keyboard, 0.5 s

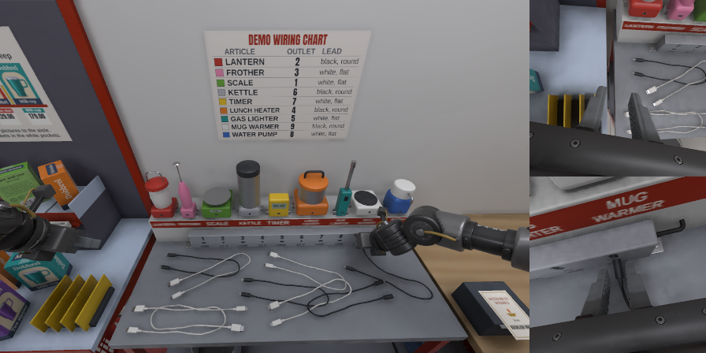R 342 646 497, -1 83 55, 100 -1 3, 21. L -429 447 345, 10 86 51, 98 0 -19, 30. Base. Head -3 36. Camera 694, 0 59 81, 100 0 0

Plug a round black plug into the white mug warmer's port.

R> a6 r26 s45 q24
